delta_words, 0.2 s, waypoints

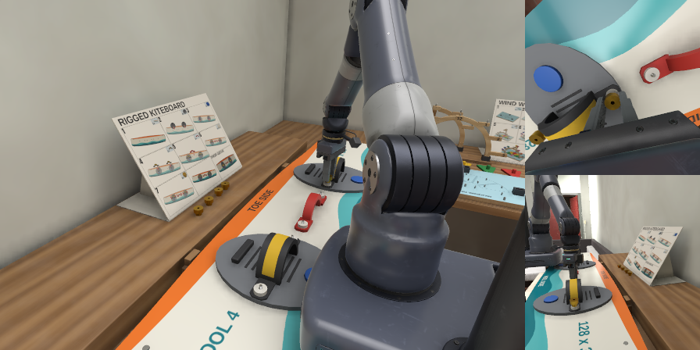R 225 421 929, 0 100 0, -60 0 -80, 27. Base. Camera 477, 1 42 91, 100 -3 0

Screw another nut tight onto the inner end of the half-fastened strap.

R left 1 down 1 cw 27 close 12 B500500500
